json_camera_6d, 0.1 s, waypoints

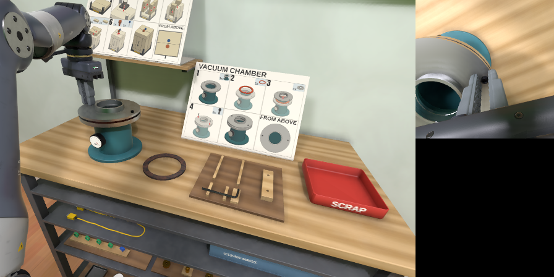R -373 -119 664, -8 88 47, -91 -26 33, 13. Base. Camera 405, 8 -87 -48
{"arm": {"position": [-0.373, -0.119, 0.664], "rotation": [-0.408, 0.404, -0.818, -0.909, -0.258, 0.326], "gripper": 0.013}, "base": [0.000, 0.000, 0.000]}

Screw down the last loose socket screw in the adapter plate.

{"arm": {"position": [-0.372, -0.119, 0.664], "rotation": [-0.411, 0.403, -0.818, -0.908, -0.259, 0.329], "gripper": 0.000}, "base": [0.000, 0.000, 0.000]}
